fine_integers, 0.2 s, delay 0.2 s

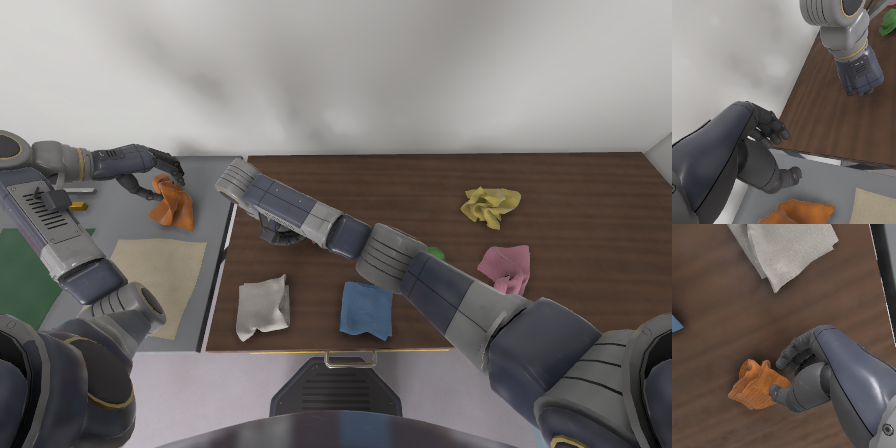R 465 86 868, 34 -71 -61, -26 55 -79, 23, tips 15 28 125, 21 66 125, 4 65 125, -12 66 122, -28 68 109. L 495 372 1002, 15 -19 -97, -61 75 -25, 40, tips 15 -19 125, 21 -74 126, 4 -75 125, -12 -75 122, -28 -77 109. Base. Head 0 57. Camera 104 3 1470, 54 0 -84, 0 -100 0
46543,8581,86841,-5865,25898,-12734,2268,1529,2786,12461,2079,6557,12517,398,6550,12544,-1229,6611,12182,-2782,6785,10914,49540,37196,100169,-10126,28699,-3609,3971,1520,-1947,12478,2061,-7377,12583,377,-7459,12543,-1218,-7534,12185,-2790,-7708,10931,0,0,0,-9,10013

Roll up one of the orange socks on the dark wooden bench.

46605,8164,89351,-5955,27774,-9523,2218,1526,2802,12468,2079,6581,12527,416,6607,12560,-1225,6624,12202,-2778,6803,10916,49531,37204,100162,-10127,28697,-3602,3934,1532,-1948,12483,2061,-7396,12586,380,-7454,12510,-1221,-7608,12179,-2783,-7760,10932,-1,-3,0,-11,10010
